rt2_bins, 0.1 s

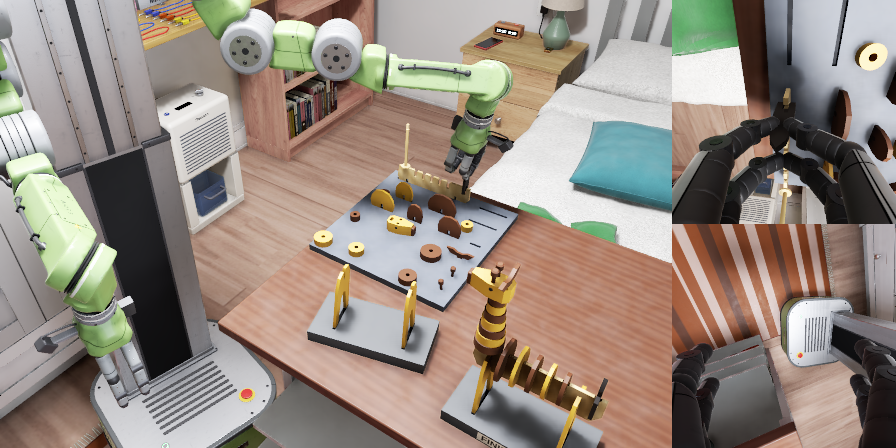R 395 -194 90, -23 0 -97, -97 1 23, 126, tips 18 -74 147, 18 74 147, -18 74 147, -18 -74 147. L 402 646 101, -22 7 -97, 22 -97 -12, 1, tips 18 6 146, 18 -11 148, -18 -5 145, -18 5 145. Base. Camera 1124 -289 855, -62 48 -62, 63 77 -3

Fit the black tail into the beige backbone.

0 128 128 128 128 128 128 0 128 128 128 128 128 128 128 128 128 128 128 128 128 128 126 128 128 128 255 128 128 128 128 128 128 128 128 128 128 128 128 128 128 128
